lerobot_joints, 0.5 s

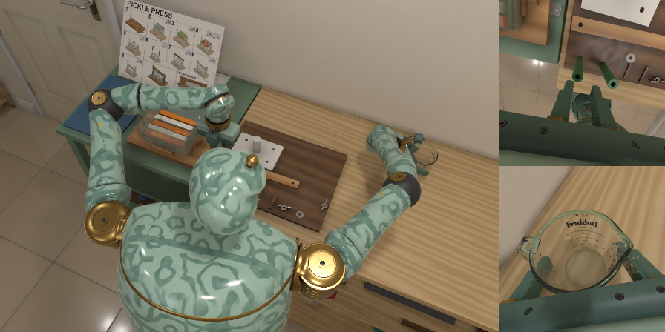R joints 105 39 -127 57 -151 85 84, 663 -552 44, 24 -78 -58, -95 -31 1, 95. L joints 119 28 -89 109 -110 115 33, 431 82 185, 0 1 -100, -19 -98 -1, 25. Torso joints 260. Base. Camera -276 -152 1123, 58 12 -81, 23 -97 2
{"right_j1.pos": 105.3, "right_j2.pos": 38.6, "right_j3.pos": -126.8, "right_j4.pos": 57.2, "right_j5.pos": -150.7, "right_j6.pos": 84.7, "right_j7.pos": 83.8, "right_grip.pos": 86, "left_j1.pos": 118.9, "left_j2.pos": 27.8, "left_j3.pos": -89.2, "left_j4.pos": 109.2, "left_j5.pos": -110.0, "left_j6.pos": 114.9, "left_j7.pos": 33.1, "left_grip.pos": 23, "t1.pos": 259.9, "forward.pos": 0.0, "left.pos": 0.0, "turn_left.pos": 0.0}

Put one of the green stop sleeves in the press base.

{"right_j1.pos": 111.2, "right_j2.pos": 39.0, "right_j3.pos": -128.9, "right_j4.pos": 66.7, "right_j5.pos": -152.5, "right_j6.pos": 92.5, "right_j7.pos": 84.4, "right_grip.pos": 86, "left_j1.pos": 119.5, "left_j2.pos": 28.6, "left_j3.pos": -89.4, "left_j4.pos": 108.7, "left_j5.pos": -109.8, "left_j6.pos": 115.3, "left_j7.pos": 31.6, "left_grip.pos": 23, "t1.pos": 260.0, "forward.pos": 0.0, "left.pos": 0.0, "turn_left.pos": 0.0}
